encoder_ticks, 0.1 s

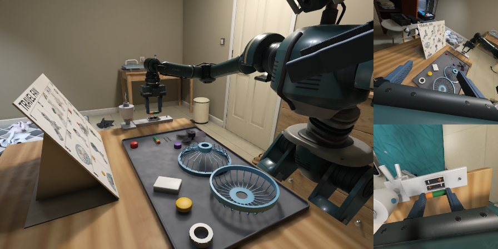R joints 40 65 -31 89 -110 101 95, 448 -464 68, 1 0 -100, -99 -13 0, 49. L joints 32 54 19 117 -75 90 -9, 412 286 348, 51 -74 -44, -79 -60 9, 110. Torso joints 325. Base. Camera 632 473 362, -33 -87 -36, -94 35 2
2508,2789,1692,3061,802,3195,3124,49,2407,2666,2264,3383,1191,3070,1943,110,325,0,0,2048

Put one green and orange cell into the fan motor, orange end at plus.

2492,2788,1688,3051,797,3172,3116,44,2408,2666,2264,3383,1191,3070,1943,110,325,0,0,2048
